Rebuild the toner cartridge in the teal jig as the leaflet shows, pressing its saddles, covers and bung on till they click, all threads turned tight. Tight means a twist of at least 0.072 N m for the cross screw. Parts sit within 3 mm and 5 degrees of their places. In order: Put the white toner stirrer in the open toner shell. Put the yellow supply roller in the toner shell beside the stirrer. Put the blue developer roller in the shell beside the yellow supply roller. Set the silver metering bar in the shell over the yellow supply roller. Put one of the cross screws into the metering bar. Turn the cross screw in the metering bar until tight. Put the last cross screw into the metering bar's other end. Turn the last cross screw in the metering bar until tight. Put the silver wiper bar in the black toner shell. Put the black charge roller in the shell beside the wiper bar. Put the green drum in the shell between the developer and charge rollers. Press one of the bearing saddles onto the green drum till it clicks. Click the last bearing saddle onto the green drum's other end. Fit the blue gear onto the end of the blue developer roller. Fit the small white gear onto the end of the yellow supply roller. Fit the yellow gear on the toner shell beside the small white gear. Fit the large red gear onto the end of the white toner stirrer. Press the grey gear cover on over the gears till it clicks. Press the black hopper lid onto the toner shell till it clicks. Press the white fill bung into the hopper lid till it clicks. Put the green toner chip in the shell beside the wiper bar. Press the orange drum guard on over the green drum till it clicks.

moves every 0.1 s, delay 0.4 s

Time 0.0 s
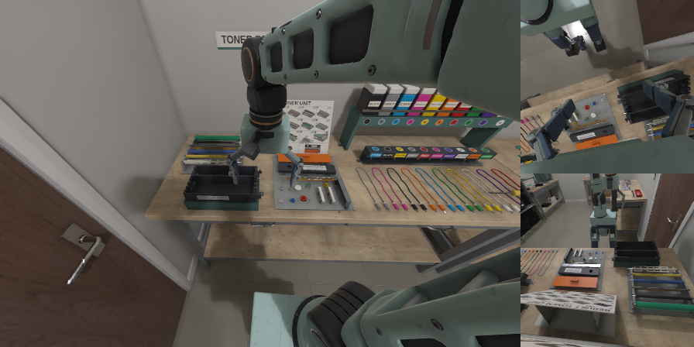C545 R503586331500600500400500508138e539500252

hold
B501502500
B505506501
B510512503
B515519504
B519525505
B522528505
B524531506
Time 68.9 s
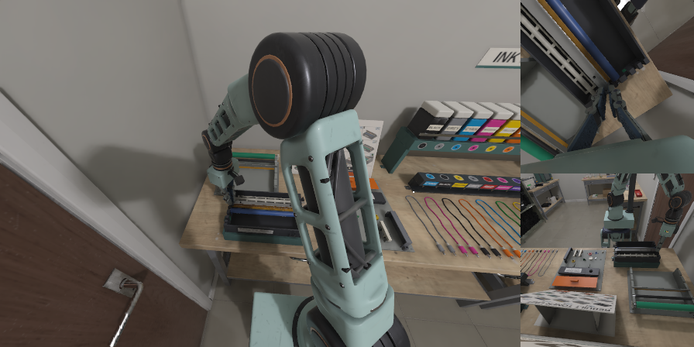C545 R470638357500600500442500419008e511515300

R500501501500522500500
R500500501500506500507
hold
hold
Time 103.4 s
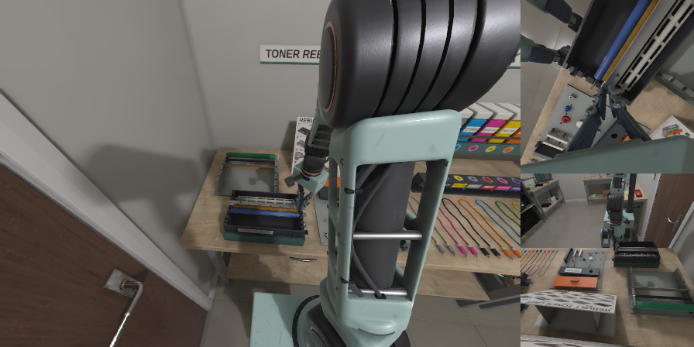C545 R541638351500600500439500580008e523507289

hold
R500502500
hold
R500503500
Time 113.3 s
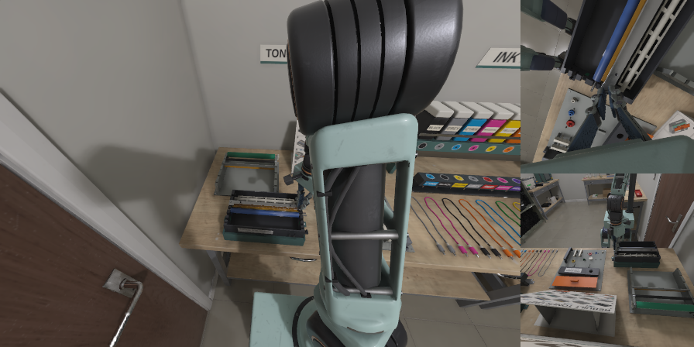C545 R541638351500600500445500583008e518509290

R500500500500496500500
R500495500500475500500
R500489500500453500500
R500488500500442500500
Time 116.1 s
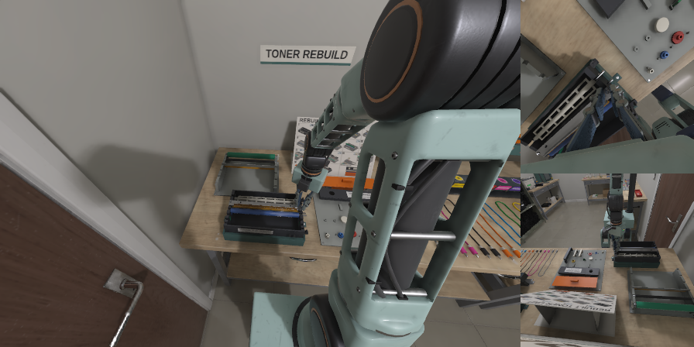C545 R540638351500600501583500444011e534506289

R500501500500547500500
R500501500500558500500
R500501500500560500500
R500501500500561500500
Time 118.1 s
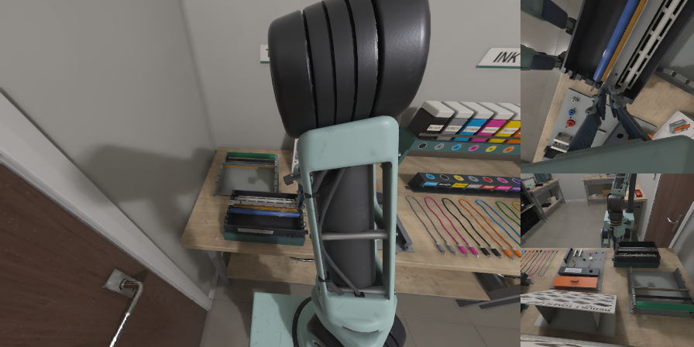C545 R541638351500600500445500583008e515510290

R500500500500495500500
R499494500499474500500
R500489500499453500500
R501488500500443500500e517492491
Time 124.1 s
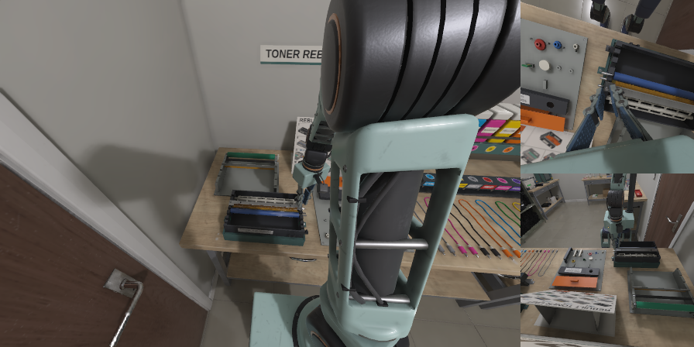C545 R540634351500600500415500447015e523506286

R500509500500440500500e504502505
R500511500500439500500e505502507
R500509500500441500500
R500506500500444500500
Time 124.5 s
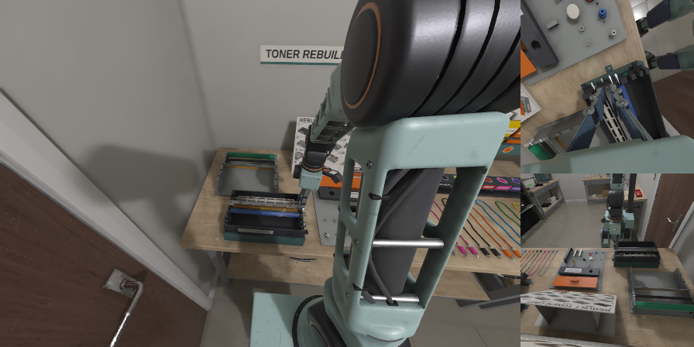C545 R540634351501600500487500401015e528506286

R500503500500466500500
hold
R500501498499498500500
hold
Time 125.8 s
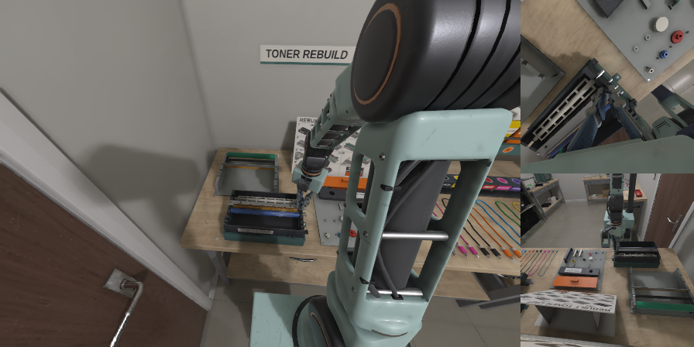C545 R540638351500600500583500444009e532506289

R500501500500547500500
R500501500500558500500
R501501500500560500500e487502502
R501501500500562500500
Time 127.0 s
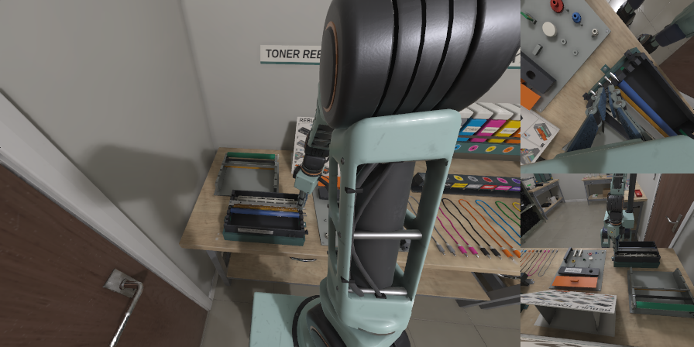C545 R540638351500600500434500425008e523507289

R499500499500560500500e478507502
R499500499500561499500
R499500500500556499500
R499500500500535500500
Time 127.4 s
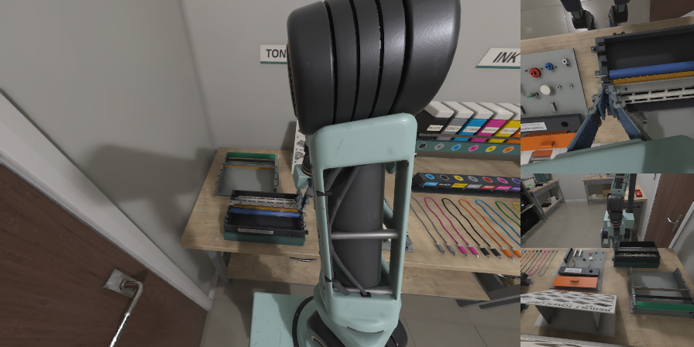C545 R541638351500600500400500505008e517509290

R499500500500513500507
R499500500500502500500
hold
hold
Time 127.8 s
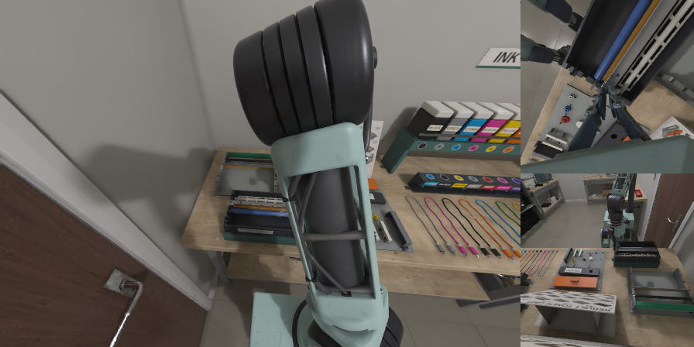C545 R541638351500600500439500579008e508512291

R500500500500495500500
R500494500500475500500
R500488500500453500500
R500487500500442500500e522489489
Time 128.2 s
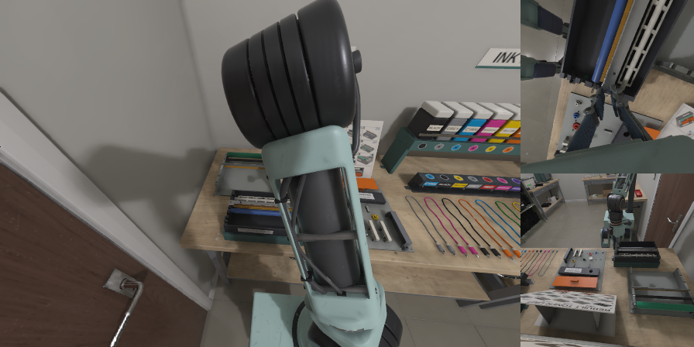C545 R540638351500600500449500586015e507513292

R500492500500441500500e519492493
R499496501499440500500e518494496
R500499500499441500500e516496498
R500500500500440500500
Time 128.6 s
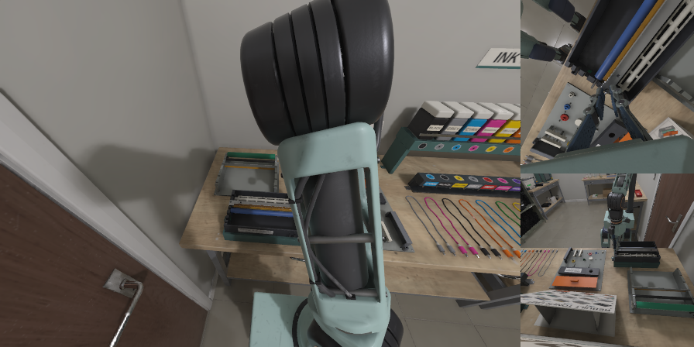C545 R540636350500600500422500562015e512510289

R500500500500440500500
R500500500500440500500
R500501500499439500500
R500502500499440500500e507500502
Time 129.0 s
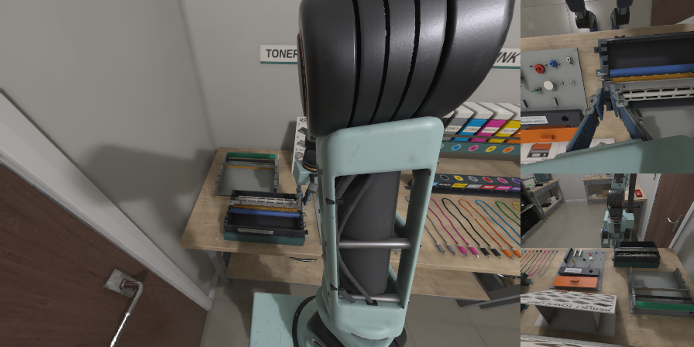C545 R540633351501600500402501478015e519507286

R500504500500441500500
R500509500500440500500
R501511500500440500500
R500510500499440500500
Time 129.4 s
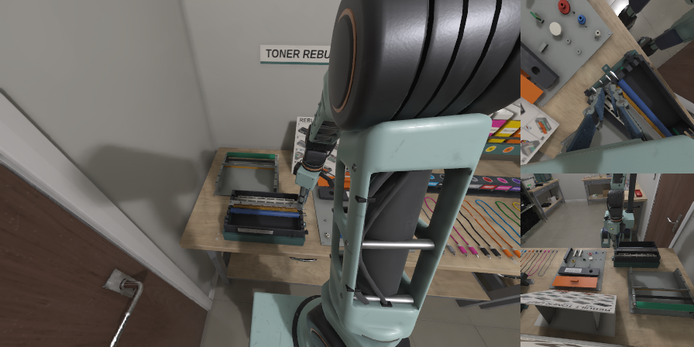C545 R540634351501600500456500410015e525506286

R500506499499445501500e505501504
R500503500500465501500
R500501500500487500500
hold
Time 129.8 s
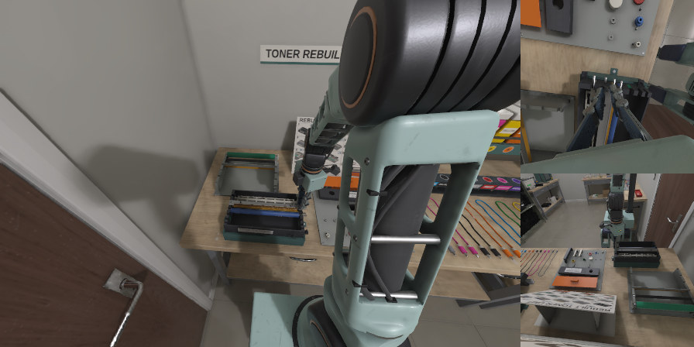C545 R540637351501600500543500410015e529506288

R499501499
R499501499500501500494
hold
R500501499500500500500
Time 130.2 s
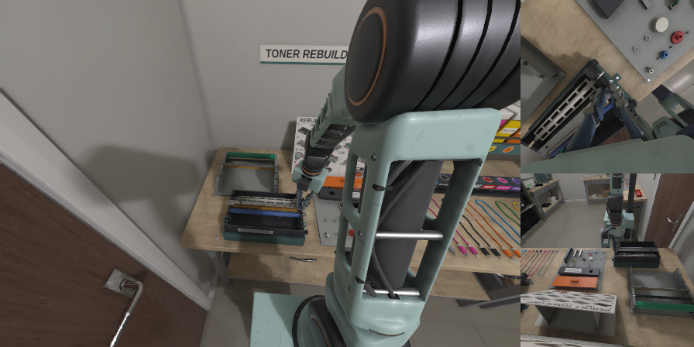C545 R540638351500600500583500444015e530507289

hold
R500501500500504500500
R500501500500525500500
R500501500500548500500
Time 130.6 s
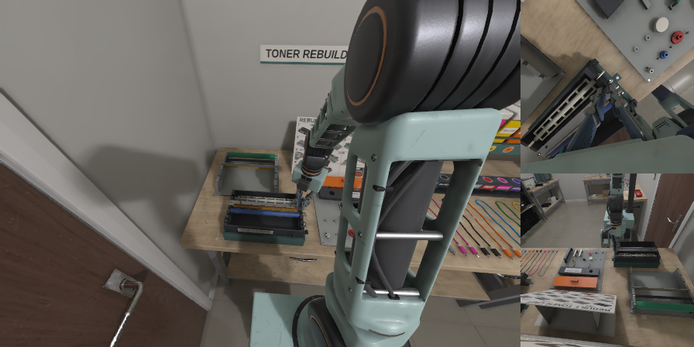C545 R541638351501600500583500444009e530506289

R500501500500559500500
R500501500500560500500
R500501500500560500500e486502502
R500501500500560500497
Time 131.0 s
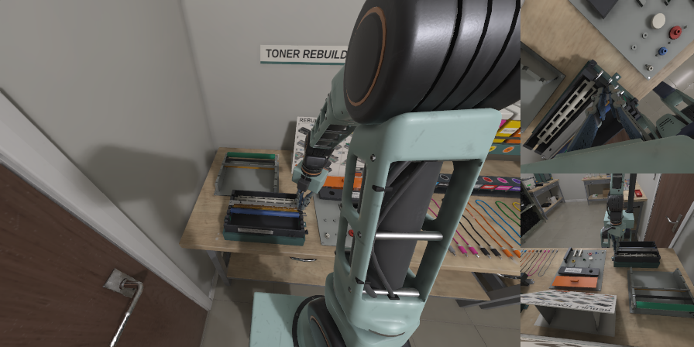C545 R540638351500600500574500433008e530506289

R500501500500561500500
R500501500500561500500
R500501500500562500500
R500501500500560500500e481505502
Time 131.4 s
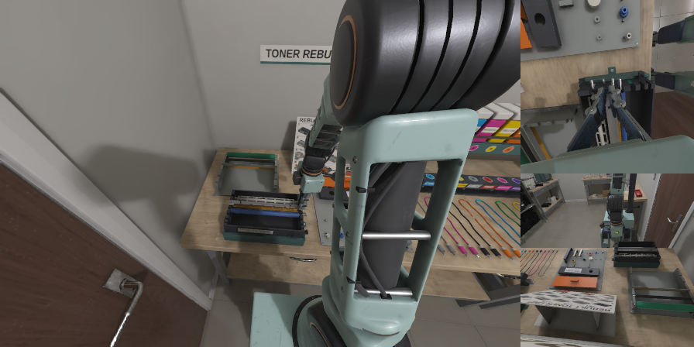C545 R540638351500600500496500400008e525507289

R500501500500560500500
R500501500500561499500
R500501500500561499500
R500500500500560500500e477508503
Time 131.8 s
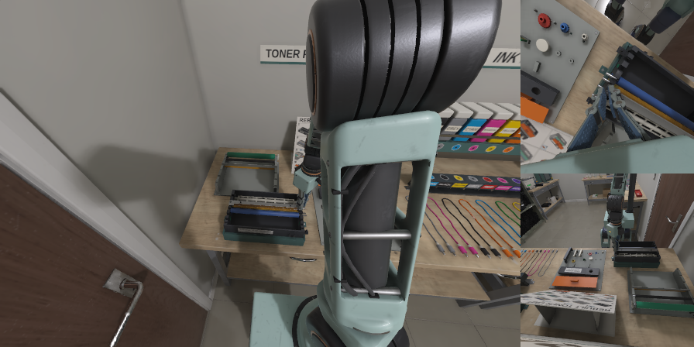C545 R540638351500600500419500442007e520508290

R500500500500561500500
R500500500500557500500
R500500501501534499500
R500500501500513499507
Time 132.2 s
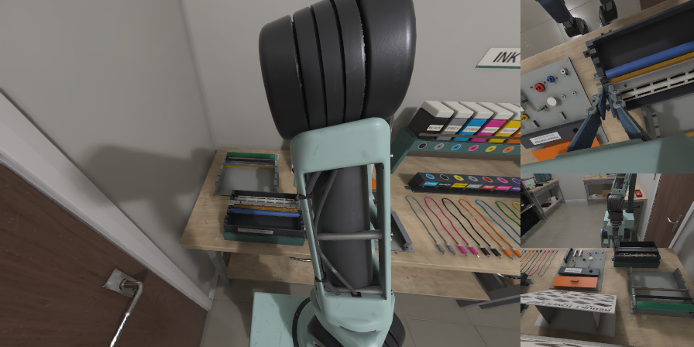C545 R540638351500600500404500526007e512510291

hold
hold
R500501500
R500500500501495500500
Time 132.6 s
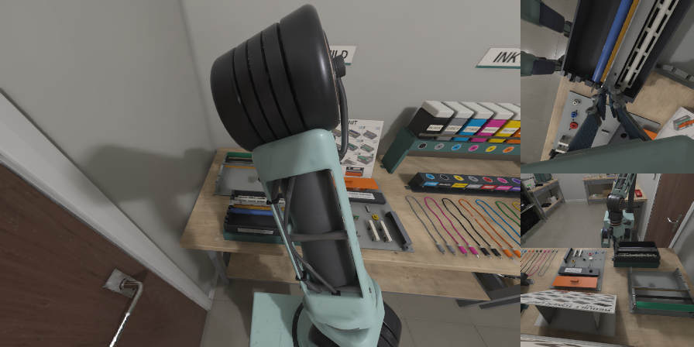C545 R540638350500600500447500585007e504514292

R500494500500475500500e510493493
R500488499500453500500e520487489
R500487500500442500500e525486488
R500491500499441500500e524489492
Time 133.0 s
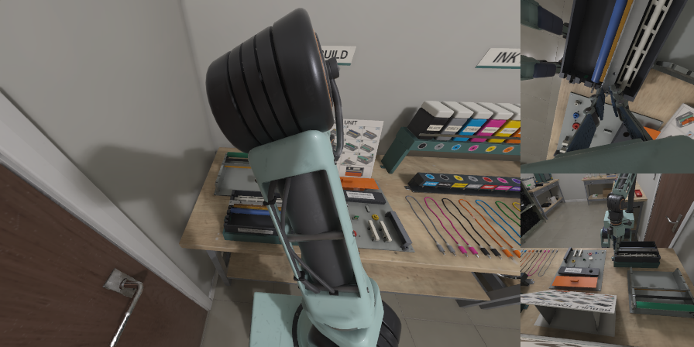C545 R540638351500600500449500586014e503514292

R500496500499439500500e522492495
R500499500500440500500e518494497
R500500500500440500500
R500500500500441500500
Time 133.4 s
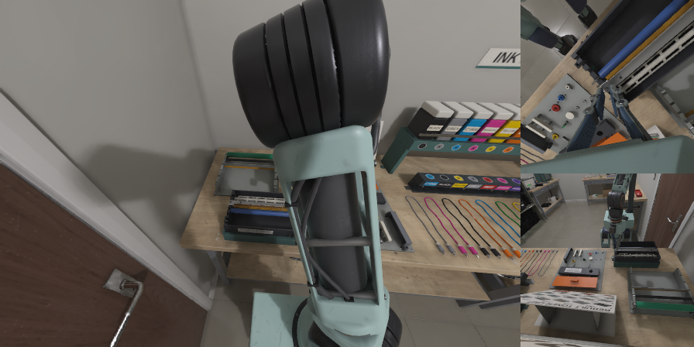C545 R540634351500600501410500544015e510510288

R500500500499441500500
R500500500499441500500
R500502500500441500500e508499501
R500505500500441500500
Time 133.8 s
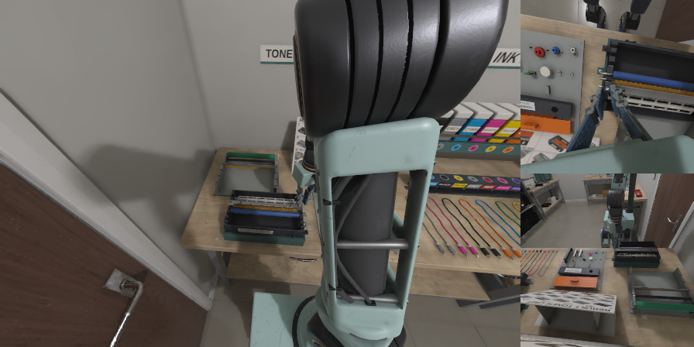C545 R540633351500600500410501456015e519507286

R500509500500441500500
R500512500500439500500
R500510500500440500500
R500506500499444500500
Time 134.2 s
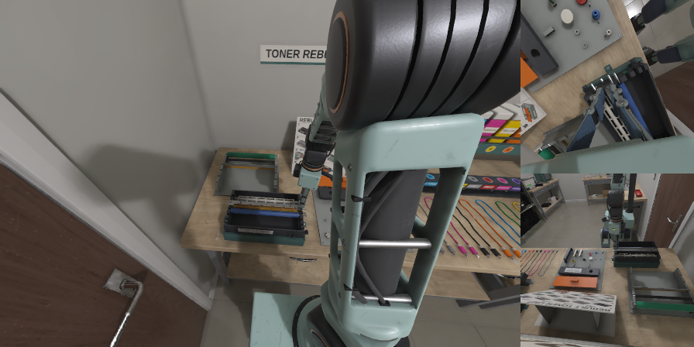C545 R540634351501600500478500402015e524506286

R500503500500464500500
hold
R500501498500498500500
R500501498499500500500
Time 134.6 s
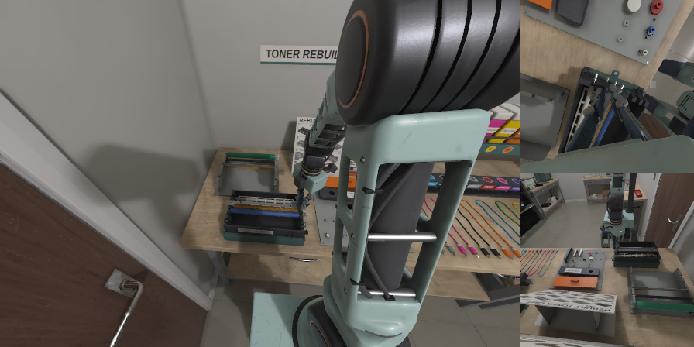C545 R540638351501600500561500421015e528507288

hold
hold
R500501499500501500494
hold
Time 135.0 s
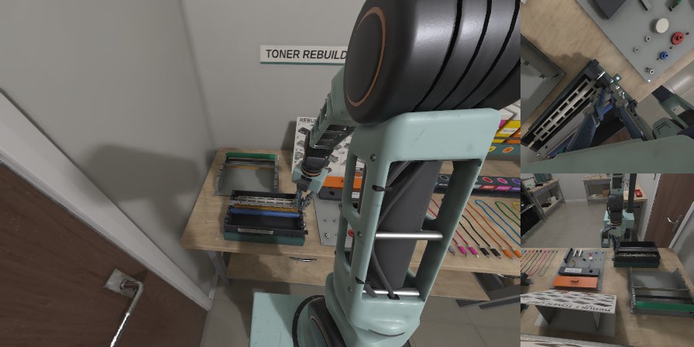C545 R540638351501600501583500444015e530506289

hold
hold
R500501500500504500497e495502501
R500501500500525500500
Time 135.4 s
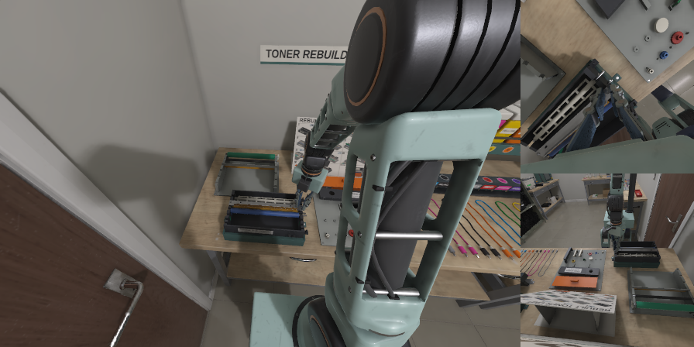C545 R540638351500600501583500444012e530507289

R500501500500547500500
R500501500500558500500
R500501500500560500500
R500501500500560500500e486503502
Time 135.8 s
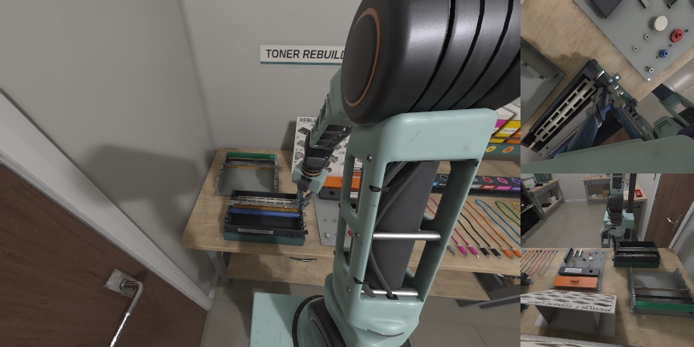C545 R540638351500600501579500439008e529506289

R500501500500560500500
R500501500500560500500
R500501500500560500500
R500501500500560500500e481504502
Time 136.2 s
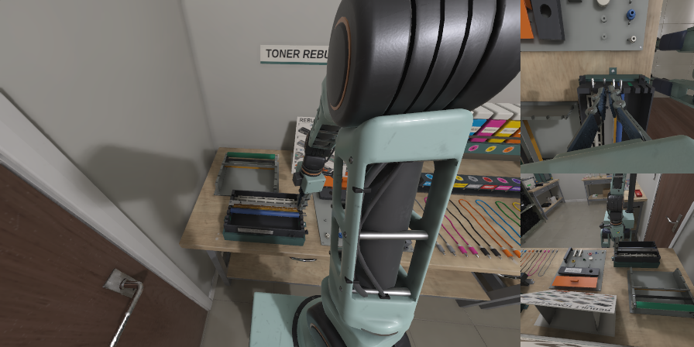C545 R540638351500600500506500400007e526507289

R500501500500561500500
R500501500500562499500
R500501500500561499500
R500501500500560500500e476509503
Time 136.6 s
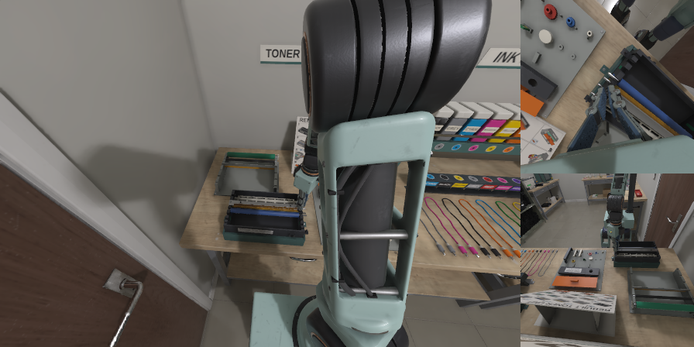C545 R540638351500600500427500432007e520508290

R500500500501561500500
R500500500500561499500
R500500500500556499500e473513505
R500500501500536500500
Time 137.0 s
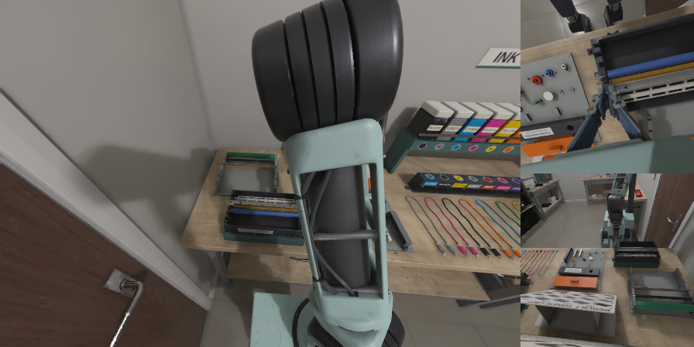C545 R540638351500600500401500515007e512511291

R500500500501513500507
hold
hold
hold
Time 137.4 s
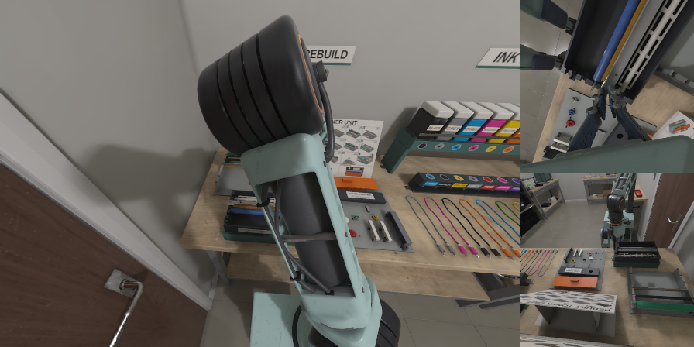C545 R541639350500600500445500583007e501515292

R500500500499495500500
R500494500499475500500
R500488500500453500500e522485488
R500487500500442500500e526484486
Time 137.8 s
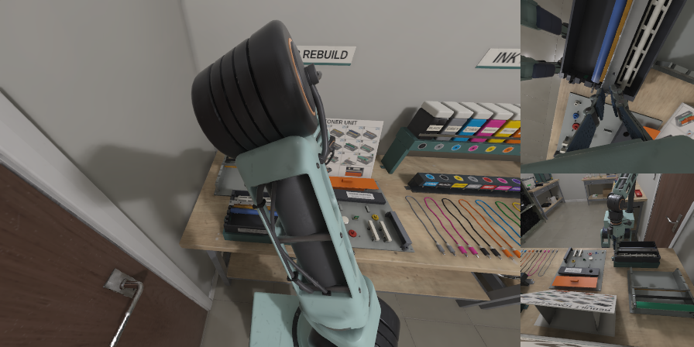C545 R540638351500600501449499586014e500516292

R500491500500440500500e526487490
R500496501500440500500e523490494
R500499500500440500500e520493497
R500500499499440500500
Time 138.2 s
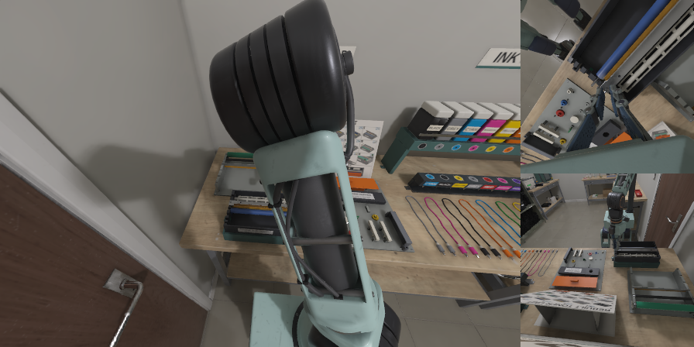C545 R540635351500600500416500554015e505513290

R500500500499440500500
R500500501500440500500
R500500500500441500500
R500502499500442500500e509498499
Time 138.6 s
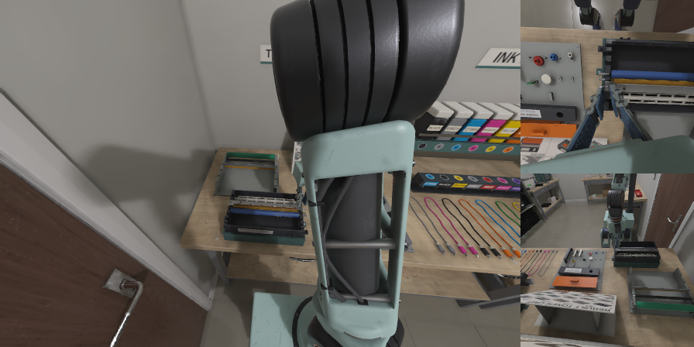C545 R540633351500600500405500467015e515508287

R500505500500440500500
R500509500500439500500
R500512500500440500500
R500510500500441500500
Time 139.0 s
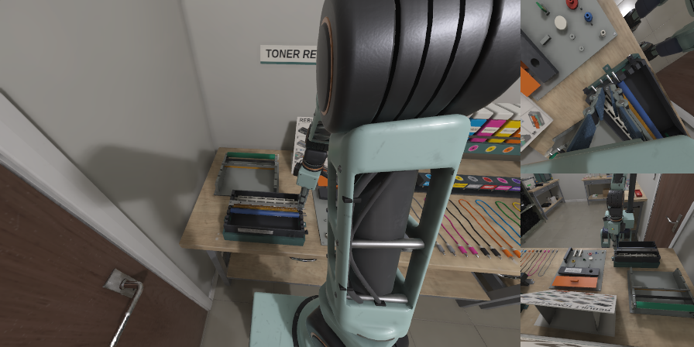C545 R540633351500600500466500406015e522506286

R500506500499445500500e506501504
R500503500500465500500
hold
hold
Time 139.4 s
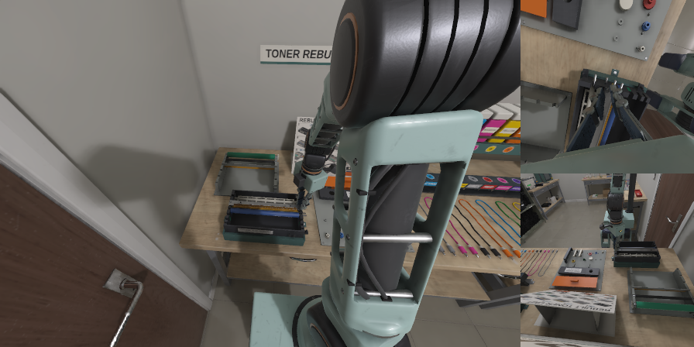C545 R540637351500600500552500415015e526507288

R500502498499500500493
R500502498499500500493
R500502498499501500493
R499501499500501500491
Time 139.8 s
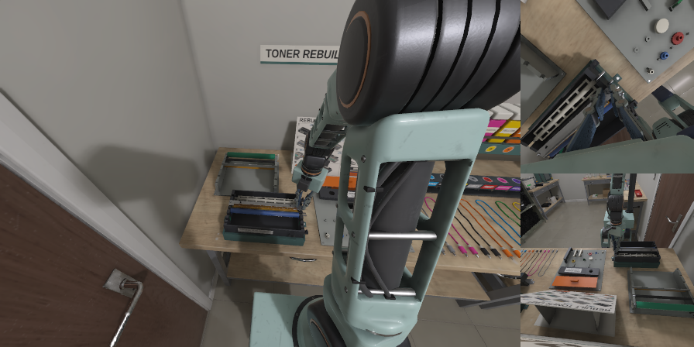C545 R540638351500600501583500444015e528507289

hold
hold
R500501499499504500500
R500501499500522500500
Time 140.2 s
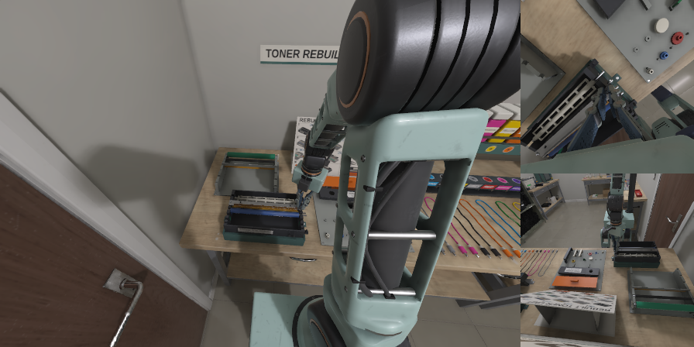C545 R540638351500600500583500444008e528507289

R500501499500541500500
R499501499500551500500
R499501500500553500500e487502502
R499501500500552500500
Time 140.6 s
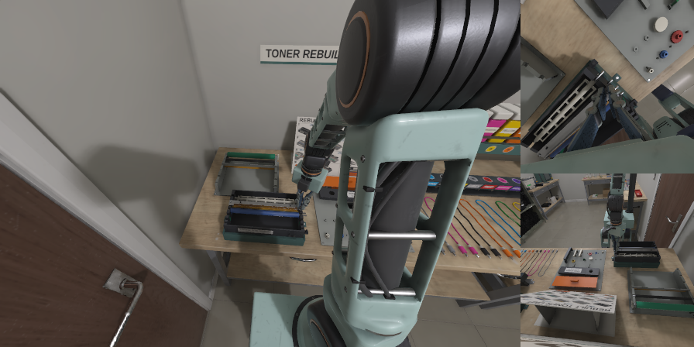C545 R541638351500600500580500440007e528507289

R499501500500552500500
R499501500500552500500
R499501500500553500500e485503501
R499501500500553500500
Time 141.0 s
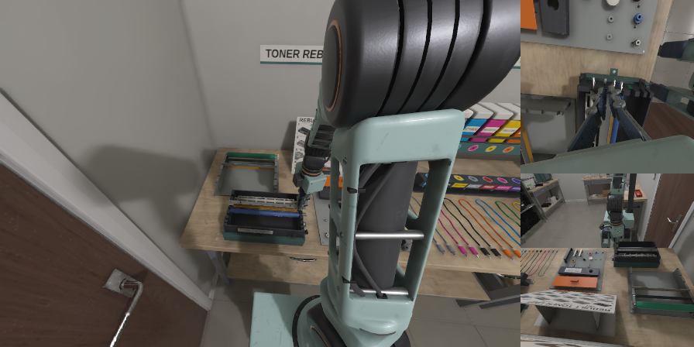C545 R540638351500600500519500402007e524507289

R499500500501549500500
R499500500501532500500
R500500500500513500500
hold
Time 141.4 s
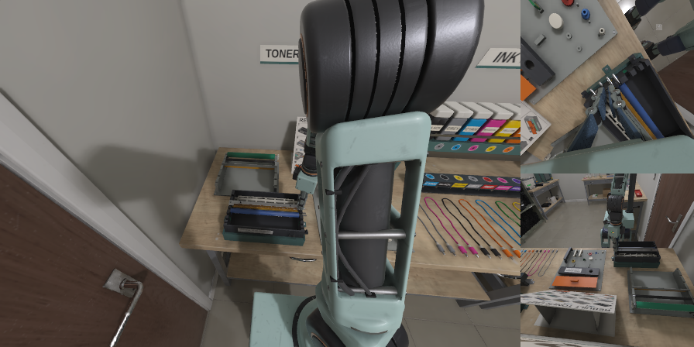C545 R540638351500600500446500416007e520508290

hold
R499501500500513500500
R499501500500527500500e488504502
R500501500500532500500
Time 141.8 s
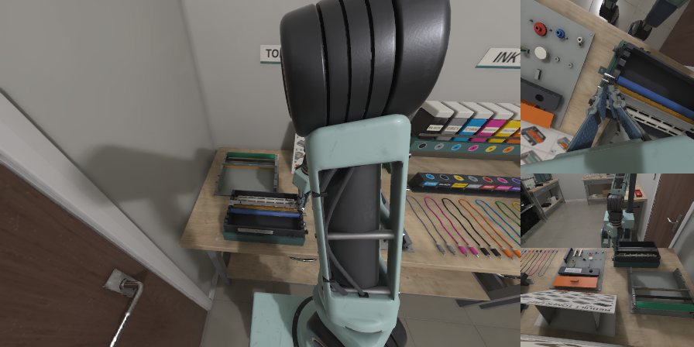C545 R541638351500600500419500441007e516509290

R500501500500531499500
R500501501500523499500
R500500500500495500500
hold
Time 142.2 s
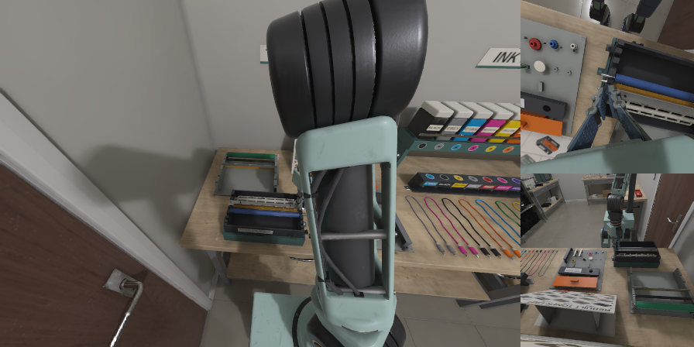C545 R540638351500600500407500463007e514510290

hold
hold
hold
R500501500500518500500
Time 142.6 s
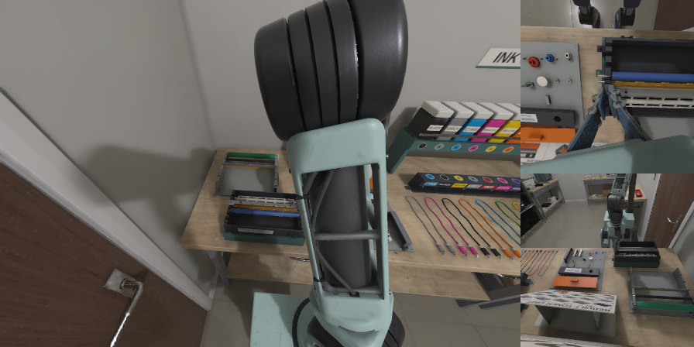C545 R540638351500600500403500475007e512510291

R500503501500536500500e484507505
R500503501500543500500
R500503501500544500500
R501503501500544500500e480511505
